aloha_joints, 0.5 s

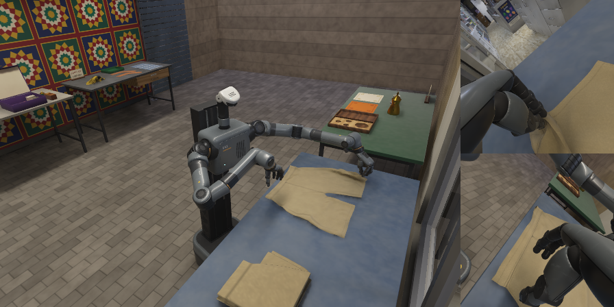R joints 56 44 -45 131 91 -76 -14, 375 53 133, 0 1 -100, -24 97 1, 63, tips 17 7 124, 27 86 125, 6 86 124, -16 86 121. L joints 32 70 -20 72 73 -59 5, 646 558 61, 1 -6 -100, -100 -10 0, 0, tips 13 -38 124, 24 -48 124, 6 -51 125, -13 -47 121. Torso joints 549. Base. Camera 1268 -963 1071, -67 55 -49, 65 76 -5
[0.554, 1.229, -0.349, 1.258, 1.275, -1.021, 0.094, 0.00, 0.013, -0.038, 0.124, 0.024, -0.048, 0.124, 0.006, -0.051, 0.125, -0.013, -0.047, 0.121, 0.982, 0.763, -0.780, 2.283, 1.593, -1.330, -0.243, 0.65, 0.017, 0.007, 0.124, 0.027, 0.086, 0.125, 0.006, 0.086, 0.124, -0.016, 0.086, 0.121, 0.549, 0.000, 0.000, 0.000]

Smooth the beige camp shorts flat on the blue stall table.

[0.551, 1.219, -0.353, 1.247, 1.270, -1.010, 0.088, 0.00, 0.021, -0.069, 0.109, 0.022, -0.034, 0.117, 0.006, -0.044, 0.121, -0.013, -0.052, 0.122, 0.982, 0.763, -0.780, 2.282, 1.593, -1.330, -0.243, 0.65, 0.017, 0.007, 0.123, 0.028, 0.086, 0.125, 0.006, 0.086, 0.124, -0.016, 0.087, 0.120, 0.549, 0.000, 0.000, 0.000]
